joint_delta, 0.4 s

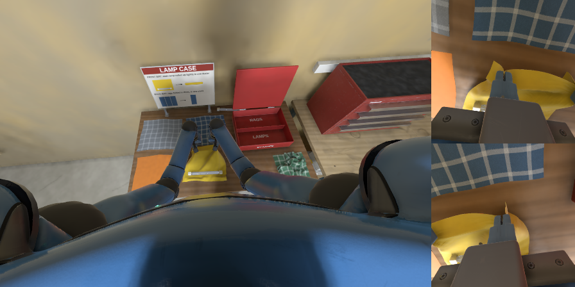R joints -21 17 74 1 -91 21, 506 -52 86, -1 1 -100, 0 -100 -1, 2. L joints -17 15 76 0 -91 17, 507 84 83, -1 0 -100, 1 -100 0, 2. Torso joints 834. Base. Head -6 63. Camera 94 -7 920, 45 -5 -89, -10 -99 0

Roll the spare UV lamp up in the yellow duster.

R495526400500576505499 L512514418500569488499 B500500500
